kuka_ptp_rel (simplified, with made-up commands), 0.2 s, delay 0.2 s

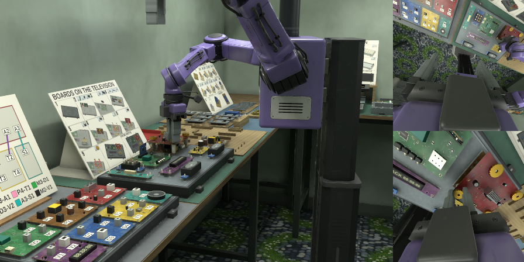R joints 100 43 70 118 -64 -89 63, 417 -119 895, 0 0 -100, 62 -79 0, 21. L joints 153 41 66 92 10 -139 102, 407 196 1287, 0 0 -100, 0 -100 0, 94. Torso joints 748. Base. Camera 133 1513 1275, 12 -97 -21, -99 -13 1

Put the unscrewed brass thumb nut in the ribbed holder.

R: PTP_REL {A1 -2.71, A2 0.49, A3 2.72, A4 -0.01, A5 -0.47, A6 -2.12, A7 -23.82}
R: GRIP(0.2)
L: PTP_REL {A1 -0.08, A2 0.10, A3 0.04, A4 0.11, A5 -0.14, A6 0.09, A7 -0.03}
